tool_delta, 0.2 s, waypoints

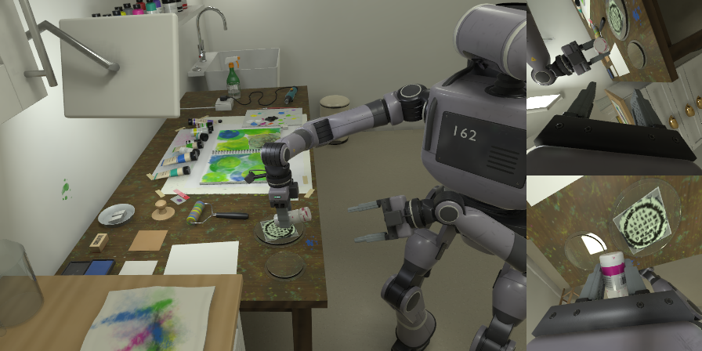R 13 674 895, 9 100 -1, 19 0 98, 36. L 185 603 762, -88 38 30, 13 78 -61, 63. Camera 1547, -4 51 86, 100 8 0

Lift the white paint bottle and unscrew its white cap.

R458431503500494502494 L505499543490498545500
